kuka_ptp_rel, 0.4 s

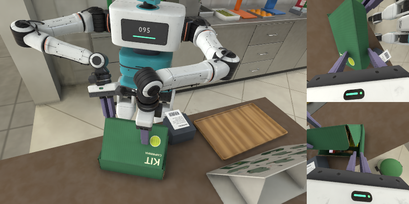R joints 91 44 -106 132 -129 65 108, 429 -85 912, 45 25 -85, -8 -94 -32, 14. L joints 90 16 -84 70 -83 102 -36, 496 77 974, -19 0 -98, -98 2 19, 79. Torso joints 371. Base. Camera 924 121 1502, -74 -5 -67, -13 99 6

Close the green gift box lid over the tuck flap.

R: PTP_REL {A1 -11.87, A2 6.09, A3 3.92, A4 -4.38, A5 18.69, A6 -30.39, A7 -10.72}
R: GRIP(23.4)
L: PTP_REL {A1 -0.52, A2 7.85, A3 -3.62, A4 20.45, A5 -9.61, A6 -10.33, A7 11.22}
L: GRIP(70.7)
SET_torso({t1 1.2})
